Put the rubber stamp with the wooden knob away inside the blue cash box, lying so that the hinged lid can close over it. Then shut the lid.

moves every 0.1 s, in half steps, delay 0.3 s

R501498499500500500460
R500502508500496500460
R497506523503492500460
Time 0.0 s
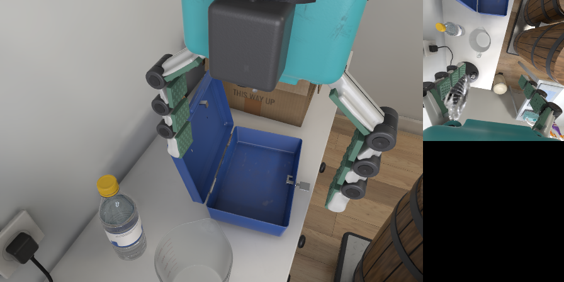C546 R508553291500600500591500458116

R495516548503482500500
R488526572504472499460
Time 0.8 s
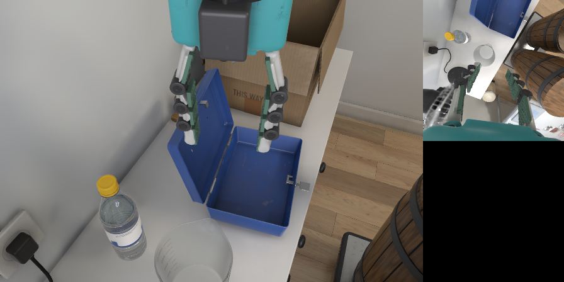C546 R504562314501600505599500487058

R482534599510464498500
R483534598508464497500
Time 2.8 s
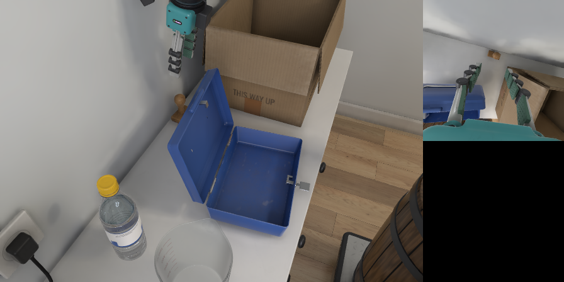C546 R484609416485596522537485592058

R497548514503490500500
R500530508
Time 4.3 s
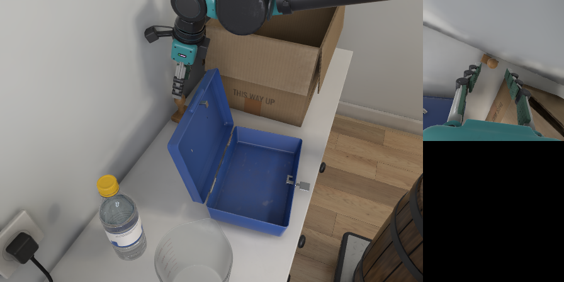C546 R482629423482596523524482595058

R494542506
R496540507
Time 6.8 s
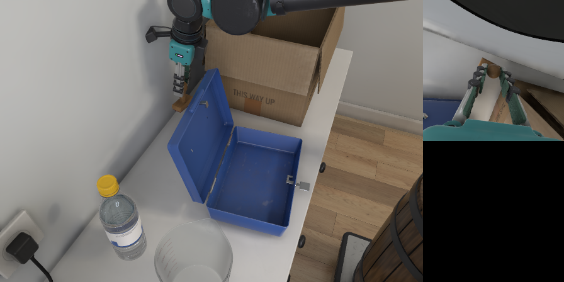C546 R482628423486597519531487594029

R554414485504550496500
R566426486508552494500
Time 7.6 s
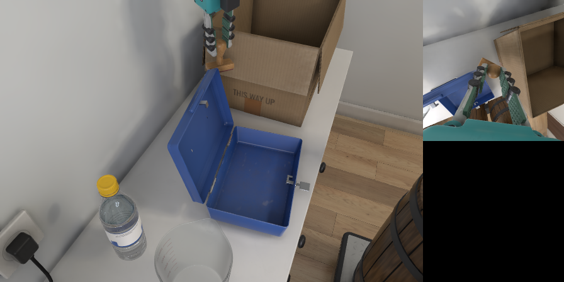C546 R508597416505596526582481554029

R541546412501516499500
R527552409499512499500
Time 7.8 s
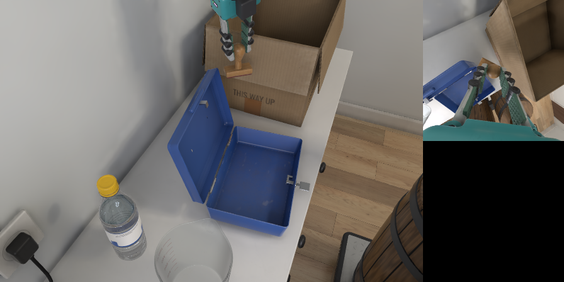C546 R517598410511595528588477542029

R513556406499510501500
R504556404497510503500
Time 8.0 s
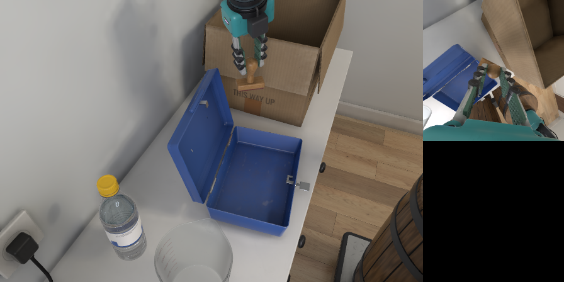C546 R523603402514595529591476535029

R497554405499510504500
R495550411497508506500
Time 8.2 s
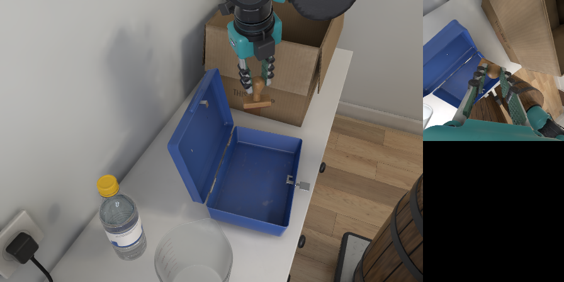C546 R525608392515595528592476531029

R493542424497508506500
R495534439499506504500
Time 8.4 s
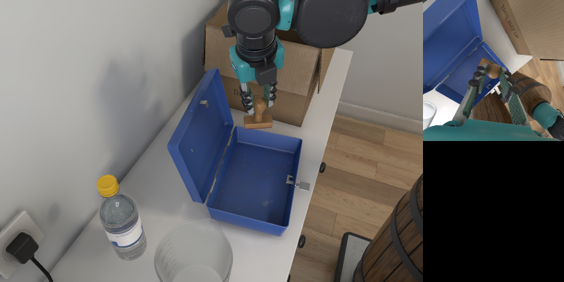C546 R525615382514595528593478528029

R498522459499504501500
R500512475499502501500
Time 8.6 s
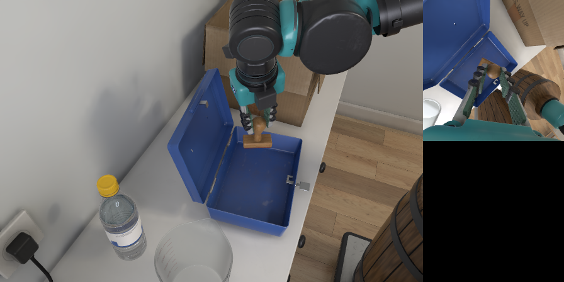C546 R524620373513595527595480525029

R500504489
hold
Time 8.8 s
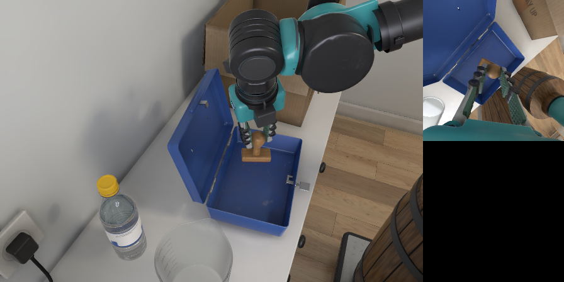C546 R524623367513595527595481523029

R501498499
hold
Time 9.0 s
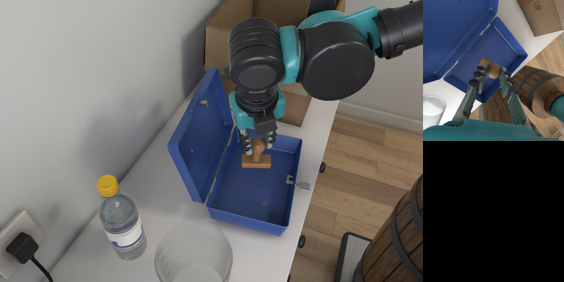C546 R524625365512596526596481523029

R501500499
R503514500
R501530501
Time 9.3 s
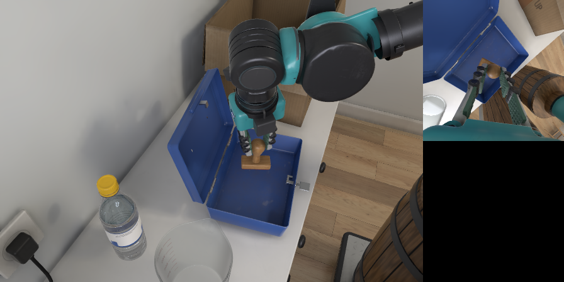C546 R523625365512596526596482523029

R501548504
R501558504
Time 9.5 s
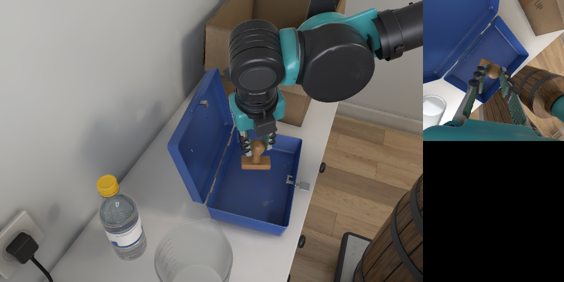C546 R524625365512596526596482523029

R501550501
R501536499
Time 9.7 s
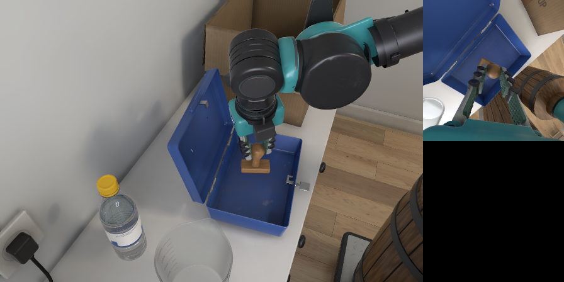C546 R524630366512596526596482523029

R501522499
R503516500500500500529
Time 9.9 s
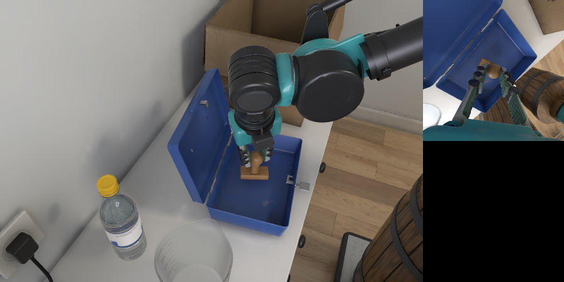C546 R524636366512596526596481523029

hold
R501500499
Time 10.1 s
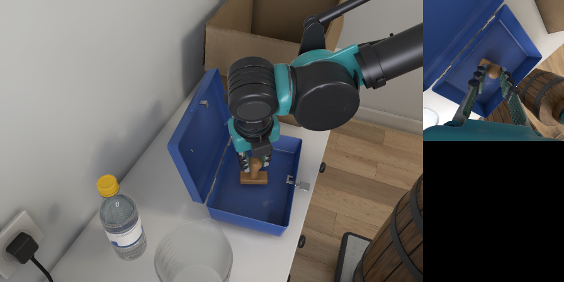C546 R524640366512596526596481523029

hold
hold
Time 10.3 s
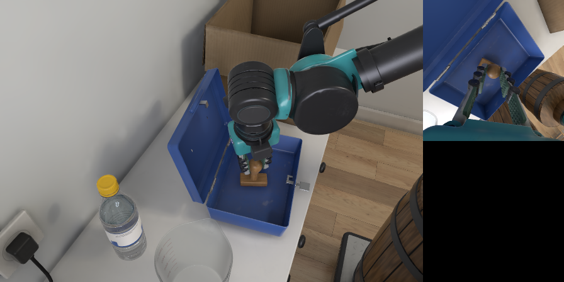C546 R524641366512596526596481523029

hold
hold
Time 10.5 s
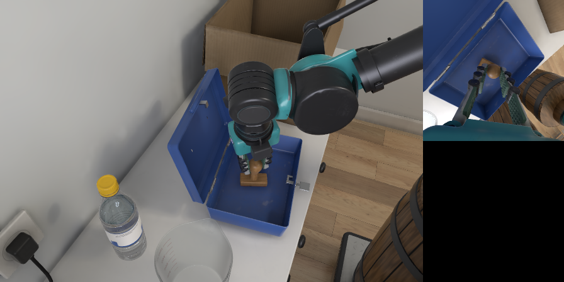C546 R524641366512596526596481523030

hold
hold
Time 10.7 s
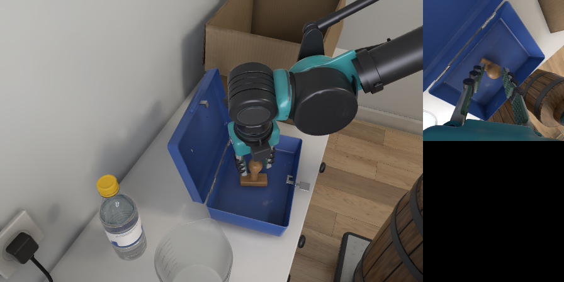C546 R524642366512596526596481523048

hold
R501498499506502503500
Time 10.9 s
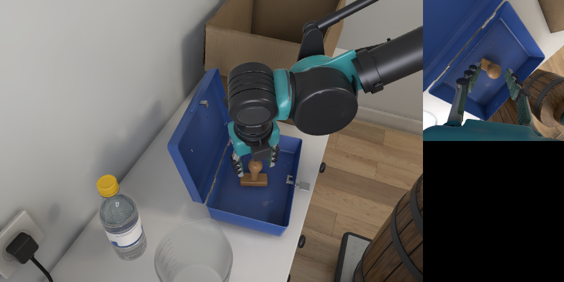C546 R524642366512596526596481523058

R501498499514504505500
R501498496524508510500
R501500496534510514500
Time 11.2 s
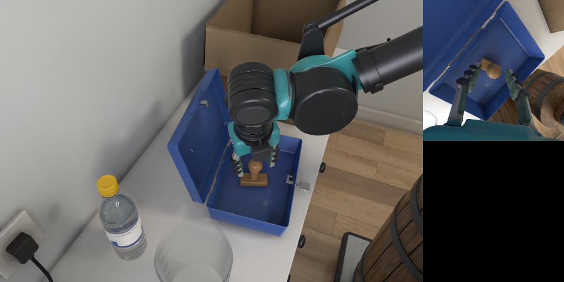C546 R524642366512596527596481522058

R503500497540514516500
R503500497544514518500
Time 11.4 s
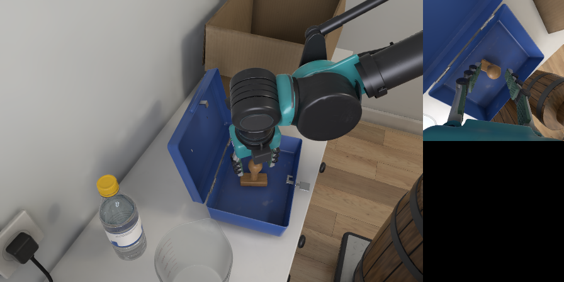C546 R524642366511594533597482519058

R501500496543514516500
R501498496540512514500
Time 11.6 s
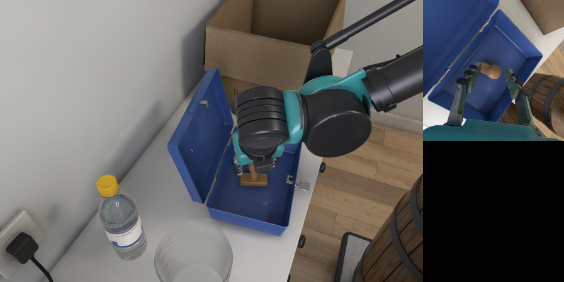C546 R524642366507589544598486513058

R503498497533512512500
R503498497527510510500
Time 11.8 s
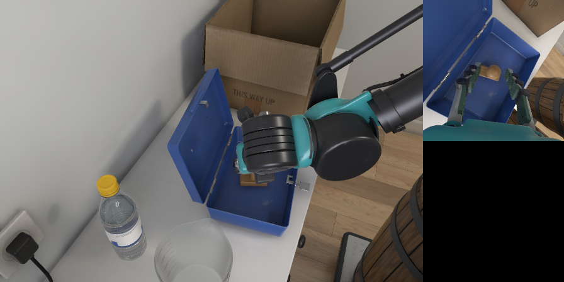C546 R524642366504581558599491506058

R503498497518506507500
R501498499511502503460
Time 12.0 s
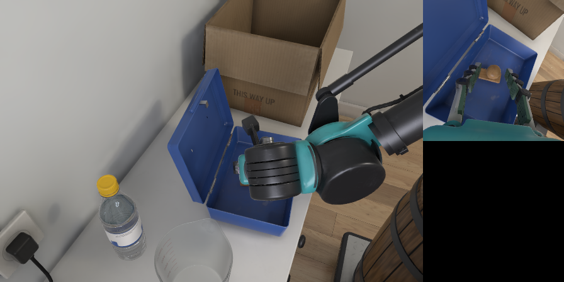C546 R524642366503573568600495500058

R501498499506502503460
R501498499501502501460
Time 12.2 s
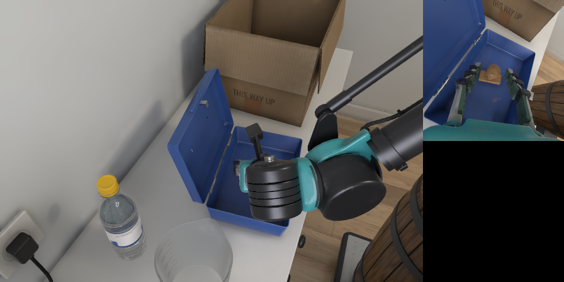C546 R524642365503567574600499497058

R501498499500500500500
R500498500500500500460
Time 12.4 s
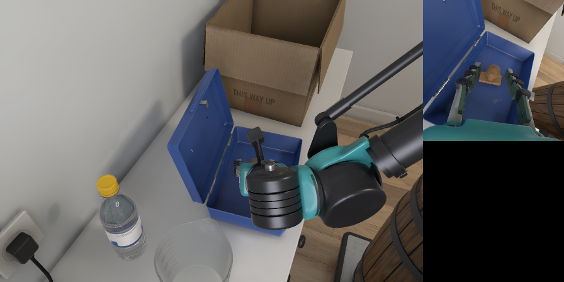C546 R524642365503565576600500496058

R501498499500500500460
R501498499500500500468
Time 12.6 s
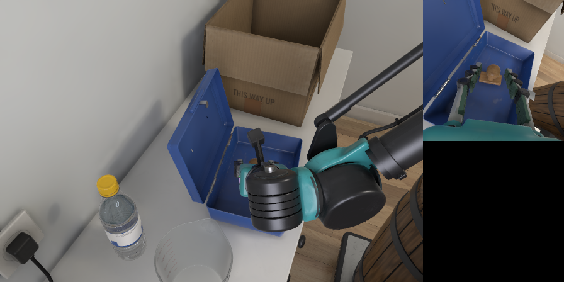C546 R524642365503564577600500495051

hold
hold
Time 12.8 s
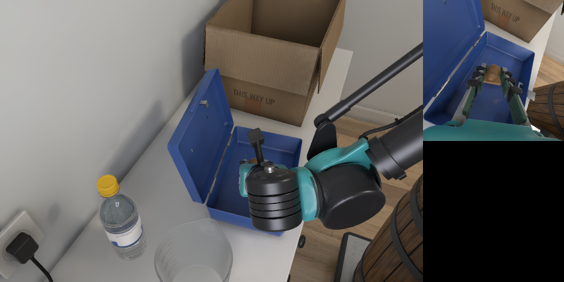C546 R524643365503564577600501496030

hold
hold
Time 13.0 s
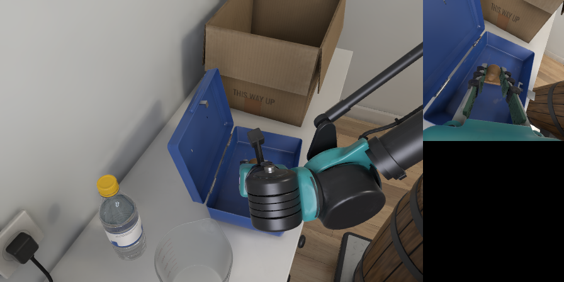C546 R524643365503564577600500496029

hold
hold
hold
R501498501
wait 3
R503492497492500500500
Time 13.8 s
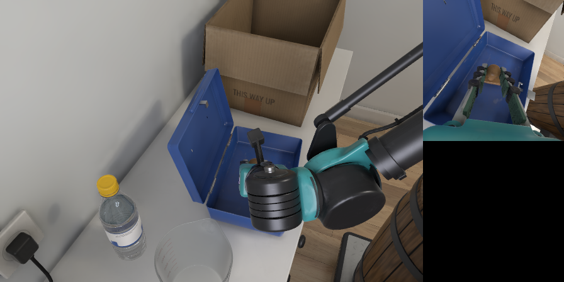C546 R524643365503564577600500496029

R503486497483500500500
R501486496469500500500
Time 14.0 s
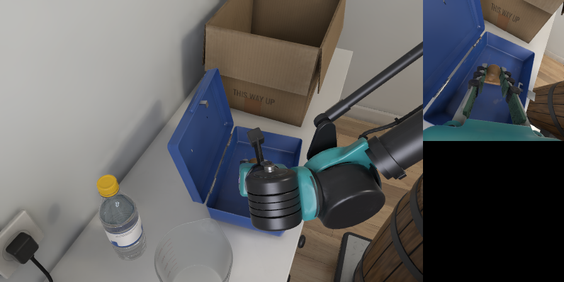C546 R524643366503564577600500496029

R500490494456500502500
R501494493448500502500
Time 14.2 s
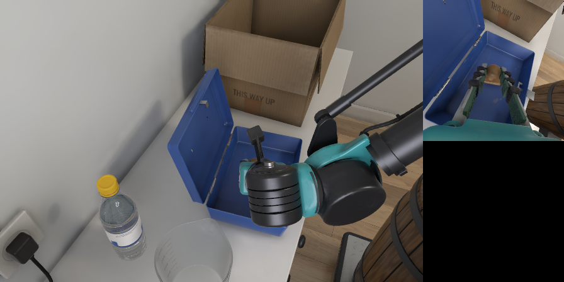C546 R524642365503567574600500495029

R501498493446500504500
R501502493445500505500
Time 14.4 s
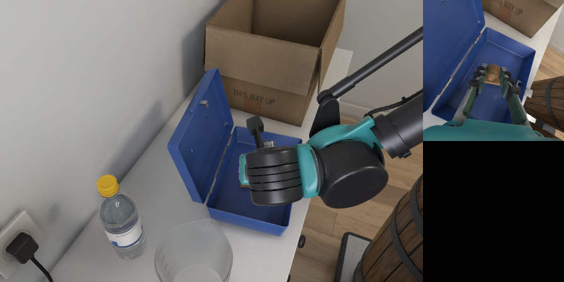C546 R524641365503576565600499495029

R501504493445500505500
R501508493443500504500
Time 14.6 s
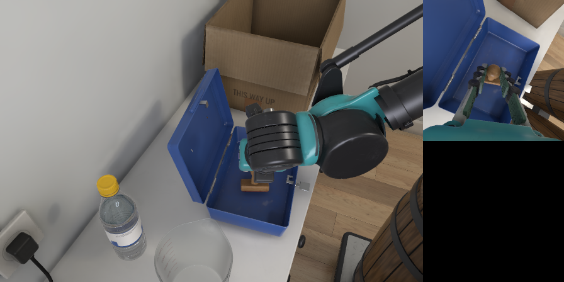C546 R524641364503587549600499495029

R501510493445500502500
R500514494445500502500
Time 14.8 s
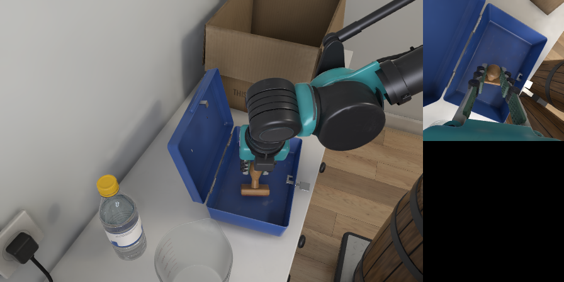C546 R524641363502595531600500495029

R501516493445500502500
R501518493446500504500
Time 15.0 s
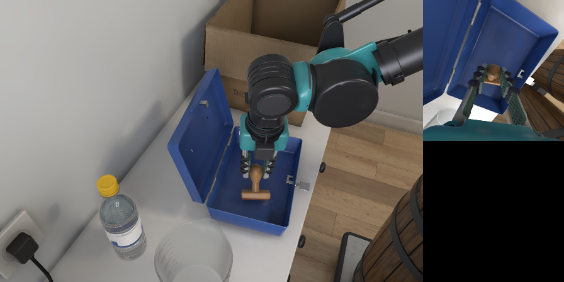C546 R524643363501599511600500495029

R501520493446500504500
R500520494452500503500
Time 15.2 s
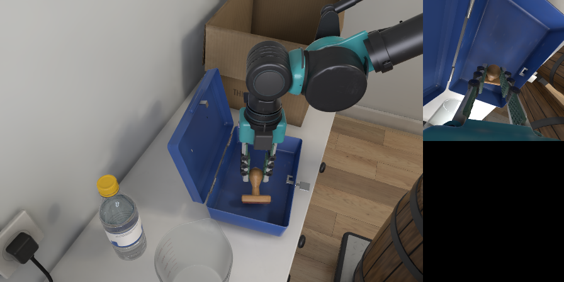C546 R524644362500600492600500496029

R499518496460500501500
R500516497472500500500
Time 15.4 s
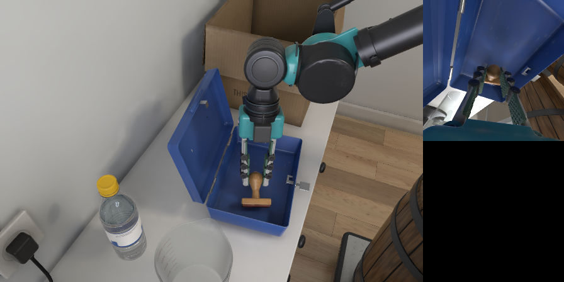C546 R524647361499596473600500496029

R501516499480500500500
R503514497487500502500
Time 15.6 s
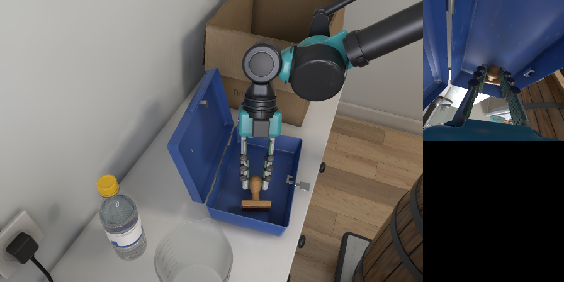C546 R524649361498590457600500495029

R501512499492500500529
R501508499
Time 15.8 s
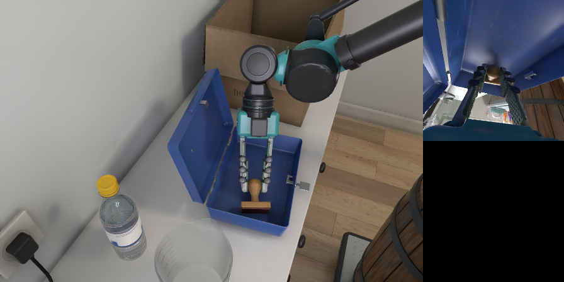C546 R524651360498586449600500495029

hold
hold
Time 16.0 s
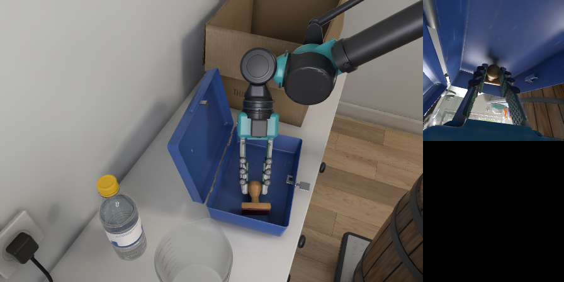C546 R524652360497583445600500495029

hold
hold
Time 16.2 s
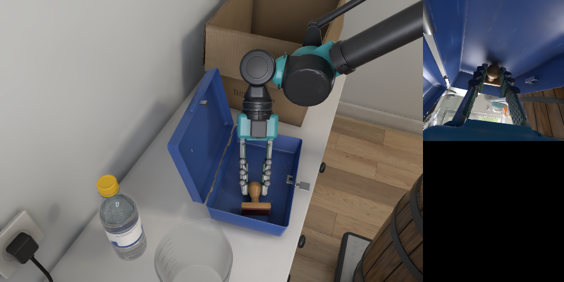C546 R524653360497583444600500495029

hold
R501498499
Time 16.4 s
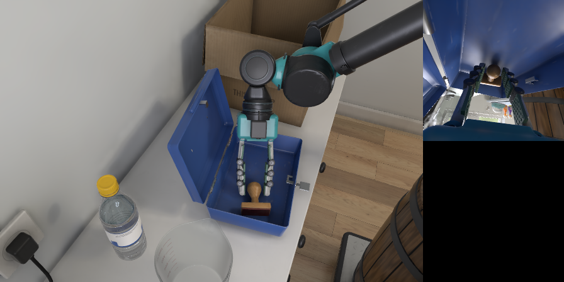C546 R524653360497583444600500495047

hold
hold
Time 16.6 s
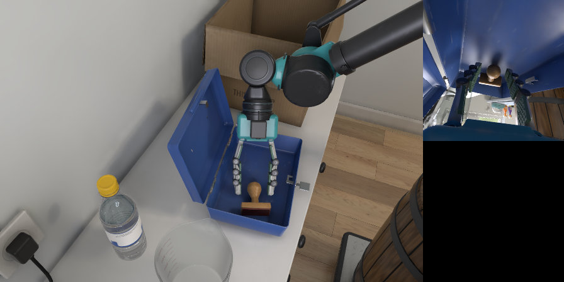C546 R524653360498583444600500495058

R500482500
R500462500503500500496
R500438503507504501500
R496418504511506503500
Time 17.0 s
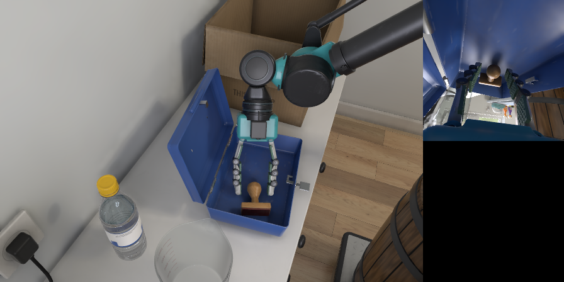C546 R524653360498583444600500495058

R490404504521510501500
R482400502530514501500
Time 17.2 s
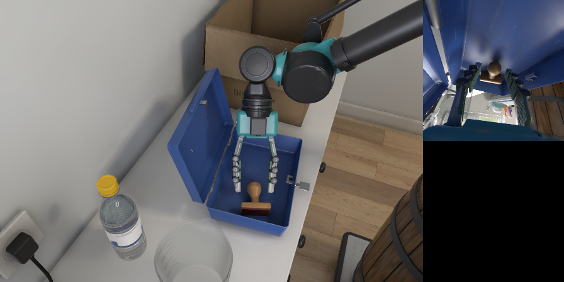C546 R523650360498583445600500495058

R479396499534516502500
R477396500535518504500
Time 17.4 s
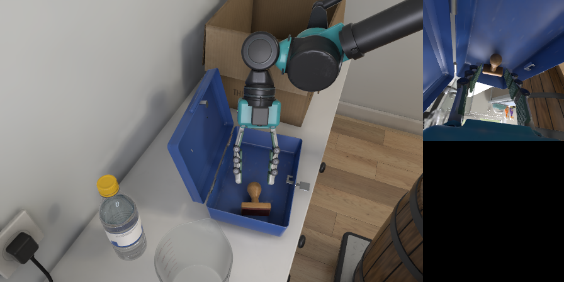C546 R523642361496586448600501493054

R477396500535518504500
R475398500535518504500
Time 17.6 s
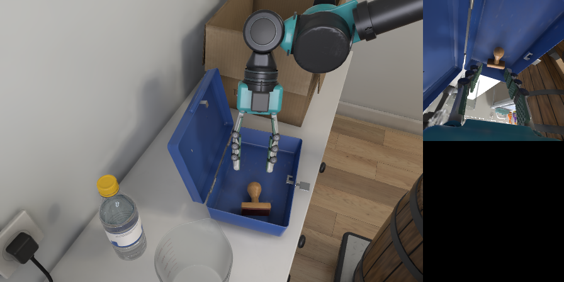C546 R521631362494591458599501489054

R463402503535518504500
R449414509533516504500
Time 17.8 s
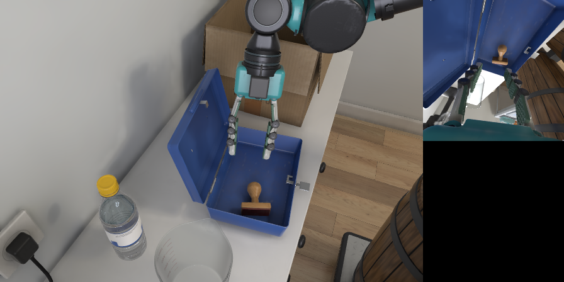C546 R519620362491595470598504483054

R428444517523510503500
R415474521514506503500
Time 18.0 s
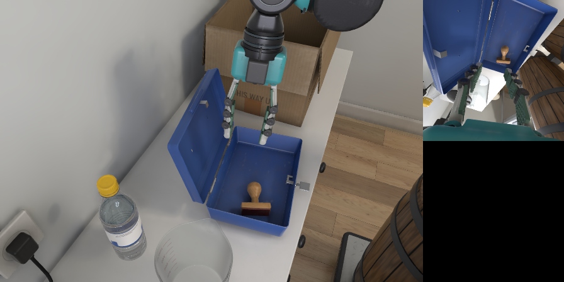C546 R516609362489598483597507477054

R421496521508504500500
R437502514504502501500
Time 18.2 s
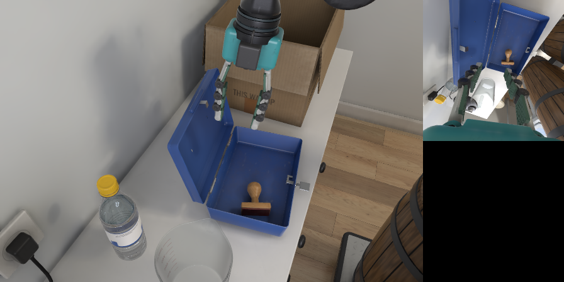C546 R511600363487599496596511473054

R458502509503502503500
R475500506
